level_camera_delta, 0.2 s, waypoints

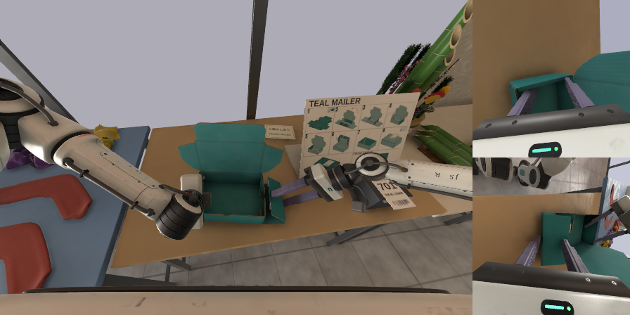R 152 495 237, -71 70 2, -70 -71 13, 57. L -120 484 262, -7 78 62, -4 -62 78, 73. Base. Head 0 50. Camera 542, 0 76 64, 100 0 0

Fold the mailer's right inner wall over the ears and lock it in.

R490486502501498499501 L499515498493500499497 B500500500 E501500
